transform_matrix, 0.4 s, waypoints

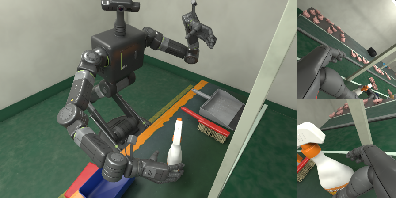R 634 -333 136, -8 85 -52, 100 9 0, 94, tips 15 -7 124, 21 101 126, 4 102 125, -12 102 122, -28 101 104. L 474 111 432, 25 -95 -19, -96 -26 3, 96, tips 15 12 123, 21 -106 124, 4 -106 125, -13 -107 122, -28 -104 102. Camera 851 -698 774, -51 59 -63, 76 65 -1
right matrix: -0.044 0.996 -0.077 0.634 0.520 0.089 0.850 -0.333 0.853 -0.003 -0.521 0.136; gripper: 0.094; thumb: 0.015 -0.007 0.124; index: 0.021 0.101 0.126; middle: 0.004 0.102 0.125; ring: -0.012 0.102 0.122; little: -0.028 0.101 0.104
left matrix: 0.081 -0.964 0.253 0.474 -0.175 -0.263 -0.949 0.111 0.981 0.032 -0.190 0.432; gripper: 0.096; thumb: 0.015 0.012 0.123; index: 0.021 -0.106 0.124; middle: 0.004 -0.106 0.125; ring: -0.013 -0.107 0.122; little: -0.028 -0.104 0.102

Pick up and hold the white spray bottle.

right matrix: -0.134 0.967 -0.219 0.634 0.507 0.256 0.823 -0.289 0.852 -0.001 -0.524 0.109; thumb: 0.015 -0.008 0.124; index: 0.021 0.101 0.125; ring: -0.013 0.103 0.122
left matrix: 0.079 -0.964 0.252 0.473 -0.174 -0.263 -0.949 0.111 0.982 0.031 -0.189 0.432
